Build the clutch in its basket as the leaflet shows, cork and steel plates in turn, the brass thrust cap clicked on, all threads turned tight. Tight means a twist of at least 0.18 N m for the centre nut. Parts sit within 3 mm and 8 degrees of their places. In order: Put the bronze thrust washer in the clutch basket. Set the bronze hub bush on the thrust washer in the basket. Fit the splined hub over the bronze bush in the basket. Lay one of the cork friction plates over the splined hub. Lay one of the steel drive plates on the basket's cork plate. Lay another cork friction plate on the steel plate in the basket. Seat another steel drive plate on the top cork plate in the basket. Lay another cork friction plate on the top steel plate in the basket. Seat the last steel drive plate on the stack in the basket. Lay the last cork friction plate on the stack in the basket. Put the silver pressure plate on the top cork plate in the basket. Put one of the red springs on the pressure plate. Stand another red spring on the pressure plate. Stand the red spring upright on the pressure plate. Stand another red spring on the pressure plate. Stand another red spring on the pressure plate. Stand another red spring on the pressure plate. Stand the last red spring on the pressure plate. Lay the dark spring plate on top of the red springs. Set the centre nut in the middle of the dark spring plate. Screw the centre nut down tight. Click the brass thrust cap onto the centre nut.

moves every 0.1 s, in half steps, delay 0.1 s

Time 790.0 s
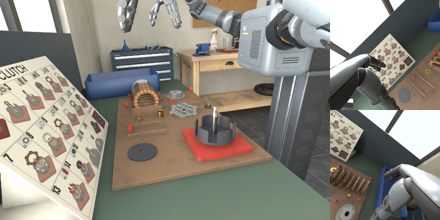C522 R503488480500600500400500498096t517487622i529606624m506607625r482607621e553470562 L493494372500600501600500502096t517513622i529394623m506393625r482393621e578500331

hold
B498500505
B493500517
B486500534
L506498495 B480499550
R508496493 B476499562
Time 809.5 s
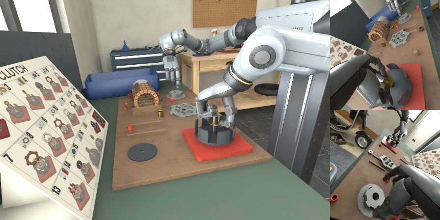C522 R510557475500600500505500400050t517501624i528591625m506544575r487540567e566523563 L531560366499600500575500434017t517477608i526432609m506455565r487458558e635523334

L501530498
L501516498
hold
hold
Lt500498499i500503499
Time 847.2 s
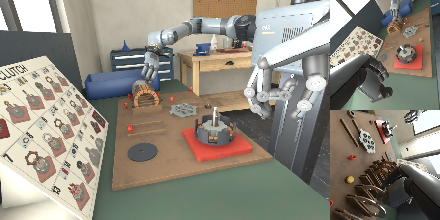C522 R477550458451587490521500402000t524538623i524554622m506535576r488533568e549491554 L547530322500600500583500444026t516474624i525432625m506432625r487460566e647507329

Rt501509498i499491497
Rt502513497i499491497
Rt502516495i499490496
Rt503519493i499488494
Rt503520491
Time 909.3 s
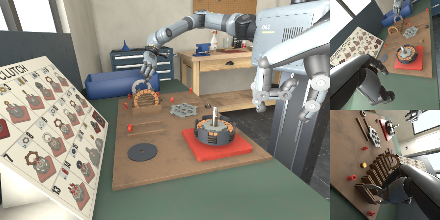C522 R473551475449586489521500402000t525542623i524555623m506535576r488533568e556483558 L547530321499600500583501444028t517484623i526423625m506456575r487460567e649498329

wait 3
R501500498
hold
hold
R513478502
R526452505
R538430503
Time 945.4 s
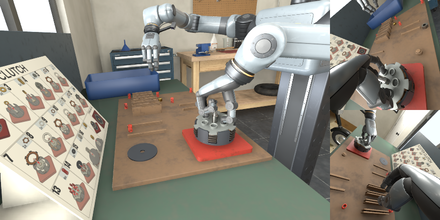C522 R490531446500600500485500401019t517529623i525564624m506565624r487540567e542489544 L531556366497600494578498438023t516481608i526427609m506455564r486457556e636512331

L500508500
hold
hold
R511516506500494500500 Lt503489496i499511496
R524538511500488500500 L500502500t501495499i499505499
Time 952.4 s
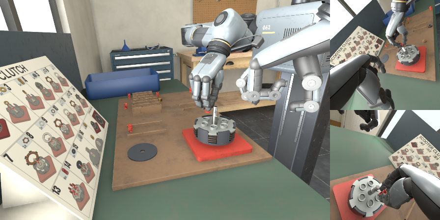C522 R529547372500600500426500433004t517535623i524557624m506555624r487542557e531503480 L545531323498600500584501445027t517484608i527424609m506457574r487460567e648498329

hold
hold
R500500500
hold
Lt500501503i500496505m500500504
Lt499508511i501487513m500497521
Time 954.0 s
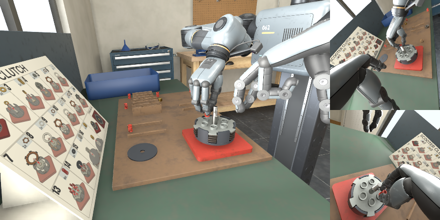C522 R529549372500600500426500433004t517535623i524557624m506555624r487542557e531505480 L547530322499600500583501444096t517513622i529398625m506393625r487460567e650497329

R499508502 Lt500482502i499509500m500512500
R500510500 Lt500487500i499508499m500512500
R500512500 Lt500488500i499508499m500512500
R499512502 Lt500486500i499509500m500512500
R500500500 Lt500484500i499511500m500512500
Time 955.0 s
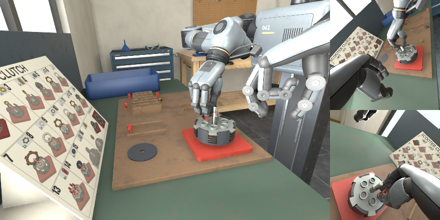C522 R528551372499600500426500433004t517535623i524557624m506555624r487542557e531506480 L547530322499600500583501444028t517474624i526429625m506430625r487460567e650497329

Lt500500499i500502500m500501500
Rr500501499 Lt500495499i500503499m500502499r500500499
Rt501505499i500498500m500498500r500501500 Lt500500499i500502500m500501500r500501500
Rt500499500i500501500m500501500r500499500 Lt500493499i500505499m500504499r500500499
Rr500499501 Lt501487497i499508498m500507498r500500497
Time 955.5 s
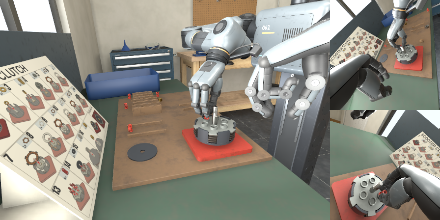C522 R528551372499600500426500433005t517535623i524557624m506556625r486543556e531506480 L547530322499600500583501444019t517471623i525436625m506434624r487460566e650497329

Rt500498500i500501500m500501500 Lt500500501i500500499m500501500r500499500
Rt500498500i500502500m500502500 Lt500505502i500496501r500500501
Rt500497500i500503500m500503500 Lr500500502
Rt500498500
Rt500499500i500502500m500505500r500499503
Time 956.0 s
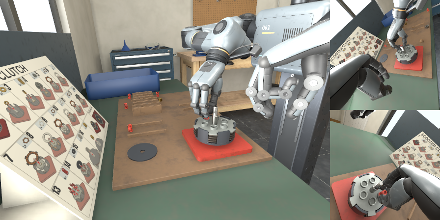C522 R528551372499600500426500433011t517532623i525560624m506558624r487542557e531506480 L547530322499600500583501444018t517470624i525436625m506436624r487460566e650497329

Ri500502500r500499505
Rr500499505
Rr500500506
hold
Ri500501500r500500503
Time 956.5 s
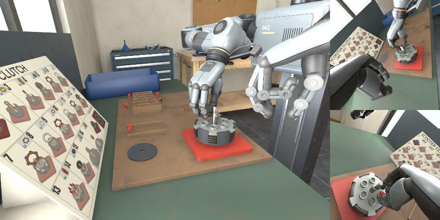C522 R528551372499600500426500433015t517531623i525562624m506563624r487540564e531506480 L547530322499600500583501444018t517471624i525436625m506436624r487460566e650497329

hold
R500484500r500500501 L489504512500498500500
R500458500 L471510525500492500500
R491440508500498500500 L446518547500486500500
R479434521501494498500 L425526569500482500500
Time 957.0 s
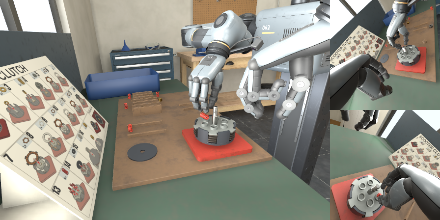C522 R528545372499600500426500432015t517531623i525563624m506563624r487541566e531504480 L543531325499600500585501448018t517471624i525436625m506436624r487460566e648498329

R456456545501486498500 L412530579500480500500
R431494571500478500500e483496588 L407530583499478502500
R415520586500474500500 L405530586499478502500
R411526588498472499500 L403532587499478502500
R413526587500470497500 L406532584499476502500
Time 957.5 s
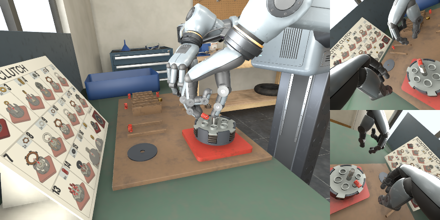C522 R512541388499600501439500421015t517531623i525563624m506563624r487541567e528501496 L518540346500600500594500465018t517471624i525435625m506436624r487460566e631506331

R413526587501472498500 L407532583500476503500
R412526586500472500500 L407532583500478503500e412518543
R412526586500472500500 L407532583499478502500
R412526589500472500500 L406532584499476502500
R413524587500470500500 L406534584499476502500
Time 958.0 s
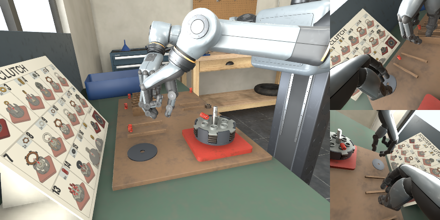C522 R488548411500600500462501407015t517531623i525563624m506563624r487541567e529503517 L493548368501600500599499485018t517471624i525435625m506436624r487460566e606512341

R412526586500470500500 L408532581499478502500
R412526586500472500500 L411530578499478502500
R416524584502472501500 L426526564499482502500
R418524581502472501500e491506466 L448518546499486504500
R432518566502476501500e491500458 L472510524499492504500
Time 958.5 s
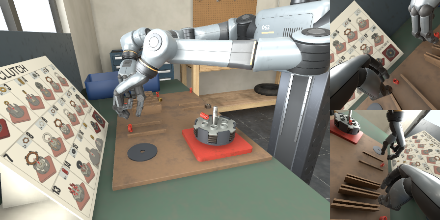C522 R464555434501600500488500401015t517531623i525563624m506563624r487541567e530506520 L471556388501600500600499503019t517471624i525435625m506436624r487460566e584514364

R453512545502484501500e492498461 L490504507
R476506525502492501500
R492502511 L501500498500500500500
hold
R500500500500500500500
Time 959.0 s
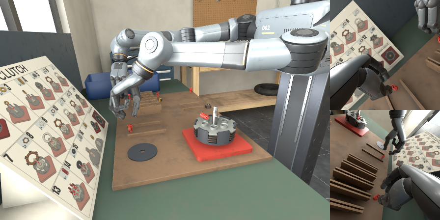C522 R456557443501600500499500400015t517531623i525563624m506563624r487541567e529506512 L468557389500600500600500506019t517471624i525435625m506436624r487460566e581514369

R500500500
hold
L500510500
L500524500
L500534500
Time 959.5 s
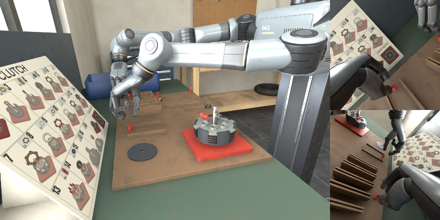C522 R455557443501600500499500400015t517531623i525563624m506563624r487541567e529506512 L468559389500600500600500506019t517471624i525435625m506436624r487460566e581514369

L500536500e500508503
L502532501
L500526500
L500518500
L500506500
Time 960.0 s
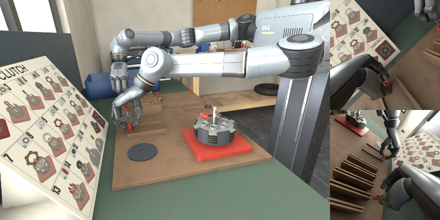C522 R455557443501600500499500400015t517531623i525563624m506563624r487541567e529506512 L468567389500600500600500506019t517471624i525435625m506436624r487460566e581517370

hold
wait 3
Lt500495499i500504499m500503500
Lt500493499i499506499m500504500
Li499506500m500505500
Lt500496500m500505500
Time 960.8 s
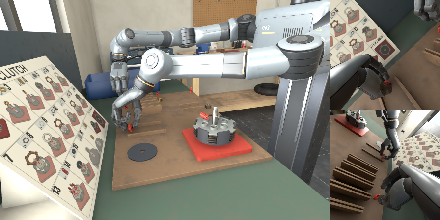C522 R455557443501600500499500400015t517531623i525563624m506563624r487541567e529506512 L468567389500600500600500506012t517467623i525439624m506438624r487460566e581517371

Lt500497500i500504500m500505500
Lt500502500i499506500m500499500
Lt500498499i500502499m500501499
Lt501492498i500502499m500503499r500500499
Lt501489497m500504498r500500497
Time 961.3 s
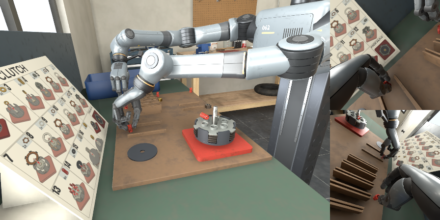C522 R455557443501600500499500400015t517531623i525563624m506563624r487541567e529506512 L468567389500600500600500506007t517466624i524444625m506441625r487460566e581517371

Lt501492498m500503499
L500494500i500503499m500504498r500500497
L503470500i500504498r500500497
L514448495500504500500t500493498r500500497
L550444478500518500500r500500497
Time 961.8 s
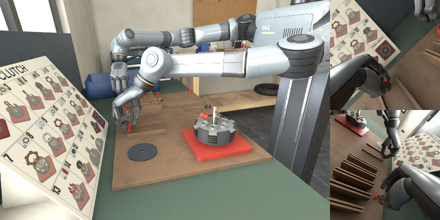C522 R455558443501600500499500400015t517531623i525563624m506563624r487541567e529506512 L468565389500600500600500506005t517464623i524443625m506442624r487460562e581517370

L586452463500532500500t501492497r500500497
L609462450500538500500t501491497i500504499m500505498
L616468447501540498500t501490497i500505499m500506498r500499498e594492403
L616470450501542498500e597484415
L616470453501544498500r500499499
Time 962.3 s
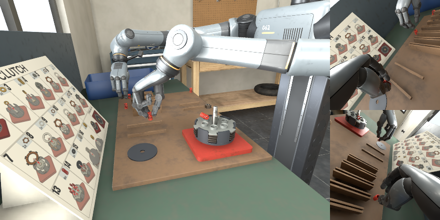C522 R456557443501600500499500400015t517531623i525563624m506563624r487541567e529506512 L490553380498600500598501479004t517463623i524443624m506442624r487459558e599515347

L616470453501544496500
L612472452501542496500r500499499
L600482458500536497500
L579496465500530497500
L545516481502518497500
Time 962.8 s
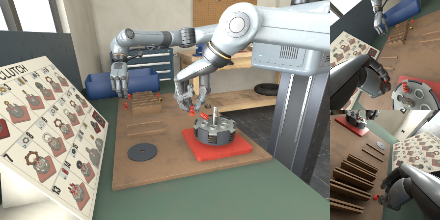C522 R456557443501600500499500400015t517531623i525563624m506563624r487541567e529506512 L520545368498600500584501445004t517463623i524443625m506442625r487458557e625510332

L514528495
L500522500
L498508499
hold
hold
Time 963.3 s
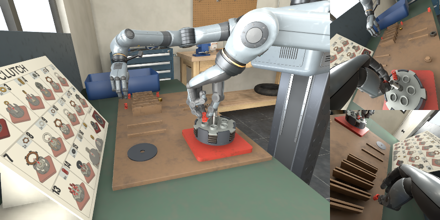C522 R455558443501600500499500400015t517531623i525563624m506563624r487541567e529506512 L525549365499600501579501439004t517463623i524443625m506442625r486458557e630511331

hold
L502504501
L502508501
L502508501
L502508501
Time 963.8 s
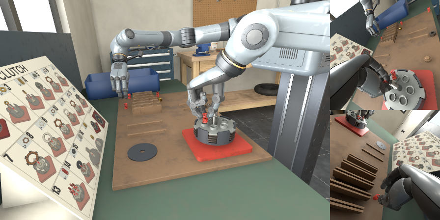C522 R455558443501600500499500400015t517531623i525563624m506563624r487541567e529506512 L525550365499600501579501439004t517463623i524443625m506442625r486458557e630511331

L500510500
L500510500498500499500
hold
hold
Lt501491497i500504498m500506497
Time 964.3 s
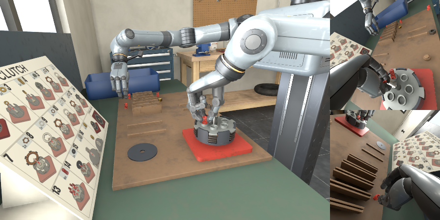C522 R455557443501600500499500400015t517531623i525563624m506563624r487541567e529506512 L525552366500600500579500439004t517463623i524443625m506442625r486458557e630512331

Lt500496499i500502500m500503499
Lt500501500i500499500m500499500
hold
Lt500501500i500498500m500498500
Lt500502500i500498500m500498500
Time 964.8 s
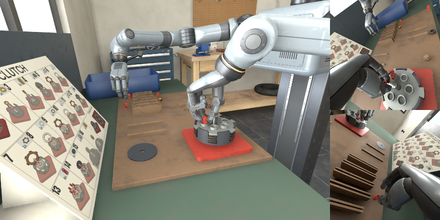C522 R455557443501600500499500400015t517531623i525563624m506563624r487541567e529506512 L525552366500600500579500439006t517465623i524443625m506441625r486458557e630512332

Lt500503500i500496500m500497500
Lt500503500m500497500
Li500497500r500501504
Li500498500r500502506
Lt500501500r500502507
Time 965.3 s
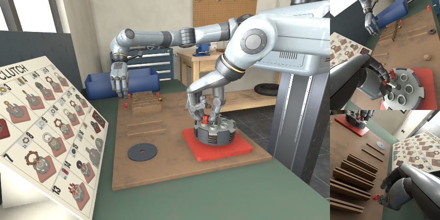C522 R455557443501600500499500400015t517531623i525563624m506563624r487541567e529506512 L525552365500600500579500439014t517468623i525438625m506437625r487458558e630512331

L500492500r500501505
L500478500r500500504
L500464500
L502452501
L502452501
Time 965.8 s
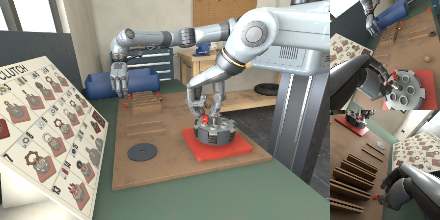C522 R455557443501600500499500400015t517531623i525563624m506563624r487541567e529506512 L525548365500600500579500439015t517469623i525437625m506437625r487460566e630510331

L500462500e500478497
L500478500e498486499
hold
hold
hold
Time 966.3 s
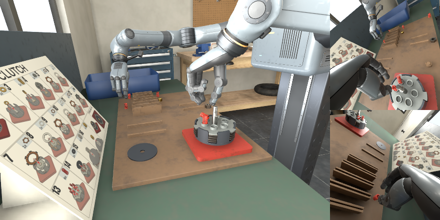C522 R455557443501600500499500400015t517531623i525563624m506563624r487541567e529506512 L525540366500600500579500439015t517469623i525437625m506437625r487460566e629507331

hold
Rt500498501i500503501m500499500
Rt499488502i501514503m500491492
Rt500473502i503527503m500482475
Rt500464499i503532500m500481463
Rt501468496i503528496m500492464
Rm500498478
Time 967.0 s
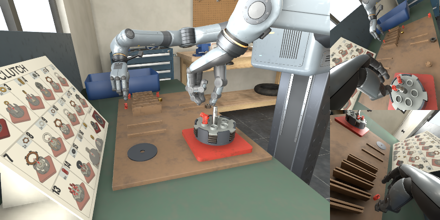C522 R455557443501600500499500400043t516507626i527589628m506545600r487541567e529506512 L525540366500600500579500439015t517469623i525437625m506437625r487460566e629507331

Rt500491498m500500490
Rm500500495
hold
Rm500501498
Ri500502499
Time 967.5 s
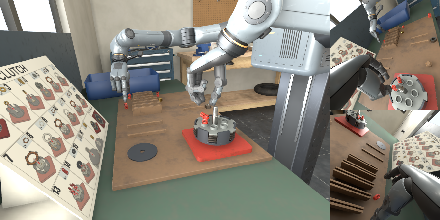C522 R455557443501600500499500400069t517487622i529601625m506543576r487541567e529506512 L525540366500600500579500439015t517469623i525437625m506437625r487460566e629507331

R510498490500504500500t500505502i500496500 L507496488
R525494474500512500500t500511502i499491500 L517492465500498500500
R548488454502522501500i499491499 L530486437
R569484432502530501500t500511500 L542480411499496502500
R583482420499534502500t500510500i500494499 L550478395
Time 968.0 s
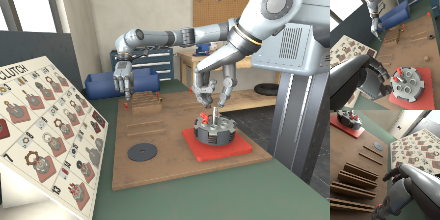C522 R462556436501600501487501401053t517498624i527590626m506544575r487541567e529506517 L530538356499600500580500440015t517469623i525437625m506437625r487460566e634505330

R589482417497536500500t500510500i499490500e503482520 L552478389500496500500
R587484415498538499500t500511500i499488500 L550476392501496498500
R585484414498538499500t500510500i499488500 L546476397500496500500
R587484415498538499500t500509500i499488500 L539482416500496500500e529478502
R587482415498538499500t500508500i499488500 L528488441e514480501
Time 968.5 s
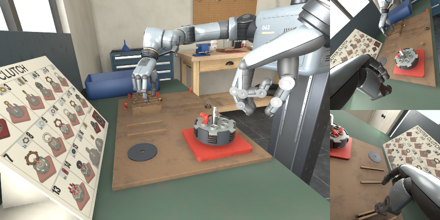C522 R486551413500600501454501411030t517513624i526575625m506544575r487541567e530503520 L544531327498600500582501443016t517469623i525437625m506437625r487460566e647499329

R584482416500538500500t500507500i500494500 L515492467e503490500
R584480416499540502500t500509500i500494500
R584484416500540500500t500510500
R584482416500538500500t500508498i499489497m500500499r500500499
R583482417500536500500t500502500i500499500m500500499r500499500
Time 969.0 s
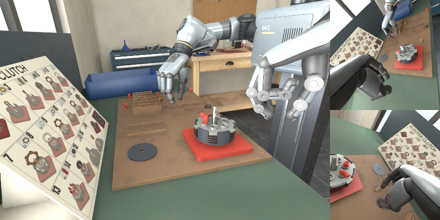C522 R509546391500600501426500433011t517526624i525564625m506544575r487541567e528504502 L547530321499600500582501443016t517469623i525437625m506437625r487460566e650496329

R579484422500536500500t500503499i500497499e516490397
R566486437499530502500t501513496i499490496m500500498r500500499
R545490457499520502500t500501500i500502500m500500501r500500501
R525496477500510500500t500503500i500499500m500500501r500501500
R509498492500504500500t499494502i501509503r500500501
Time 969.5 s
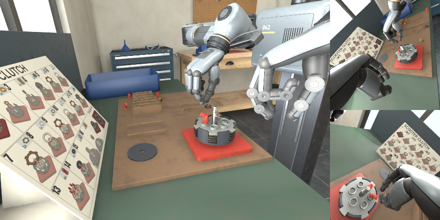C522 R526543375499600500411499455000t517534622i524557623m506544574r487540566e532503478 L547530321499600500583501444016t517469623i525437625m506437625r487460566e650496329

hold
hold
hold
R499508502
R499518502
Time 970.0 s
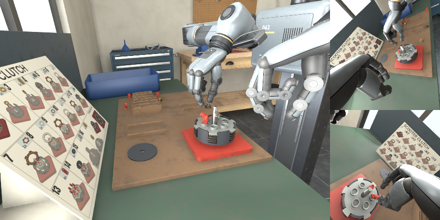C522 R527543374499600500410499456008t517529623i525564625m506544575r487540567e532502476 L547530322499600500582501443016t517469623i525437625m506437625r487460566e650496329

R499524502
R499524502501500498500
R499522502
R500520503
R500512503
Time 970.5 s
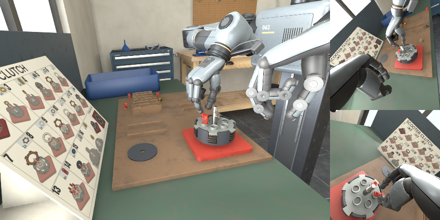C522 R526549375500600501410500456008t517529623i525564625m506544575r487540567e533505476 L547530321499600500583501444016t517469623i525437625m506437625r487460566e650496329

hold
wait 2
R501502498
R501506498
R501510498
R500510500
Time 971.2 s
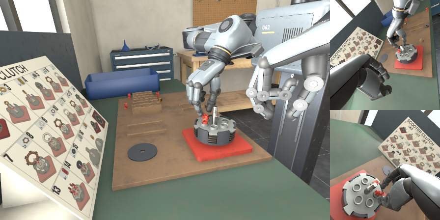C522 R527551375500600501410500456008t517529623i525564625m506544575r487540567e533506476 L547530321499600500583501444016t517469623i525437625m506437625r487460566e650496329

R500510500
R500512500497500500500
R503510500
hold
hold
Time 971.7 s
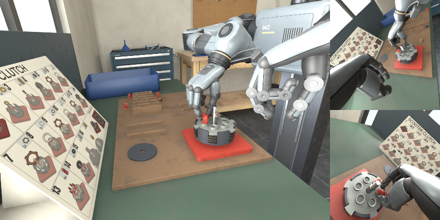C522 R527553374500600500410500456008t517529623i525564625m506544575r487540567e533508477 L547530321499600500583501444016t517469623i525437625m506437625r487460566e650496329

hold
Rt500504500i499495500
hold
Rt500504500i499495500
Rt500504500i499494500
Rt500499500i500499499
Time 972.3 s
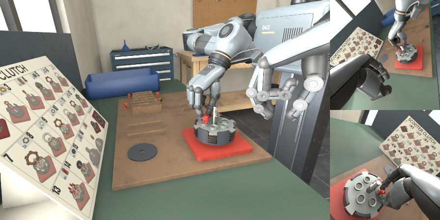C522 R527553374500600500410500456002t517533623i525560625m506544575r487540567e533508477 L547530322499600500583501444016t517469623i525437625m506437625r487460566e650496329

Rt501503499i500495498m500500499r500500499
Rt501507498i499492497m500500497r500500497
Rt501509497i499492497
Ri499492497m500500497r500500497
Rt502509498i499492497m500500497r500500497
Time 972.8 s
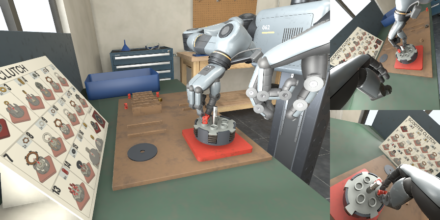C522 R527553374500600500410500456000t516534623i524557625m506544572r487540564e533508477 L547530321499600500583501444016t517469623i525437625m506437625r487460566e650496329

Rm500500497r500500497
Rm500500497r500500497
hold
R500486500m500500497r500500497e498488499
R500464500e497476498
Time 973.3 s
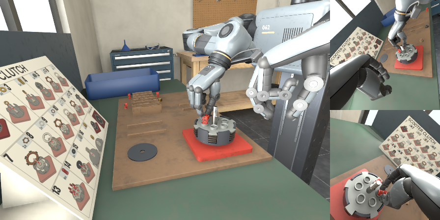C522 R527553374500600500410500456000t516534623i524557625m506544568r487540560e533508477 L547530322499600500583501444016t517469623i525437625m506437625r487460566e650496329

R493460510
R481476528t503508498m500500497r500501499
R468508549
R460550563
R456576567m500501499r500501499
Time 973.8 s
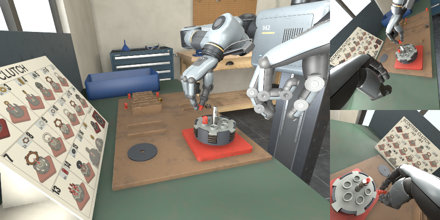C522 R522550381500600499410499456000t516534623i524557625m506544564r487541558e531505482 L547530321499600500583501444016t517469623i525437625m506437625r487460566e650496329

R459580564e495528566 L500500500
R467566553
R475546539
R487528523
R496510509
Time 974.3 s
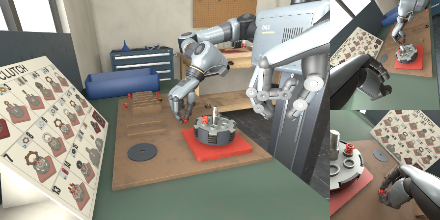C522 R513567395500600499410500456000t516534623i524557625m506545563r487542557e529512498 L547530322499600500583501443016t517469623i525437625m506437625r487460566e650496329

R499502502
hold
hold
R500502500
R500506500
R500508500
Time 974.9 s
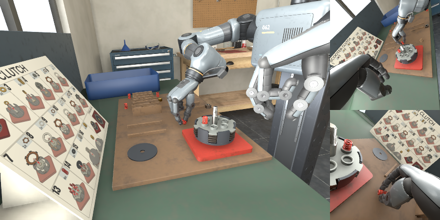C522 R512568396500600500410500456000t516534623i524557625m506545563r487542557e529513499 L547530321499600500583501444016t517469623i525437625m506437625r487460566e650496329

R500508500
R500510500
R500510500
R500508500
R500500500
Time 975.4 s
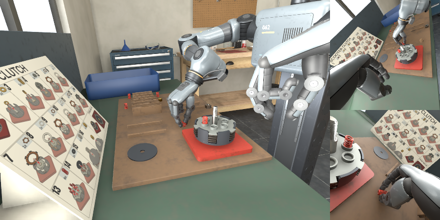C522 R512570395500600499410500455000t516534623i524557625m506545563r487542557e529514499 L547530322499600500583501444016t517469623i525437625m506437625r487460566e650496329

hold
hold
hold
hold
hold
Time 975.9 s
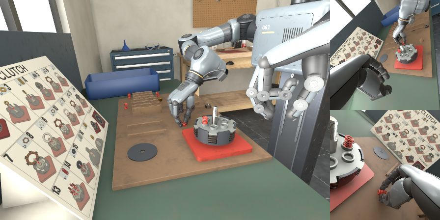C522 R512570396500600500410500456000t516534623i524557625m506545563r487542557e529514499 L547530321499600500583501444016t517469623i525437625m506437625r487460566e650496329

Rt502505499i500495499
Rt500501500i500499500
Rt500499500i500501500
Rt500499500i500502500
Rt500498500i500502500
Rt500497500i500503500
